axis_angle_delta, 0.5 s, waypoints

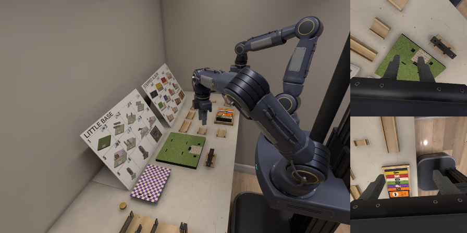R 295 -423 174, 0 0 -100, -100 3 0, 98. L 446 -23 150, 0 -1 -100, -51 86 0, 36. Camera 311 746 667, 29 -80 -53, -95 -30 -7

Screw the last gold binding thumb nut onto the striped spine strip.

right position: 0.0 0.0 0.0; gripper: 9.9
left position: 3.3 11.3 3.5; rotation: 0.02 0.01 1.00 41.2
